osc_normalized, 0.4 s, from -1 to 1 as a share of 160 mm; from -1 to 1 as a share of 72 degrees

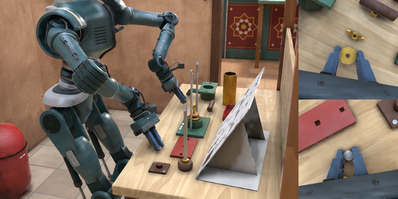R 400 -219 16, 55 -15 -82, -27 -96 0, 17. L 403 198 40, 56 14 -82, 24 -97 0, 31. Base. Camera 743 -1390 681, -28 89 -37, 96 29 -3

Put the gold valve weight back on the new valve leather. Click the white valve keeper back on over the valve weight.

[0.000, 0.000, 0.000, 0.000, 0.000, 0.000, 0.89, 0.021, -0.609, 0.337, -0.002, 0.000, -0.111, 0.69, 0.000, 0.000, 0.000]
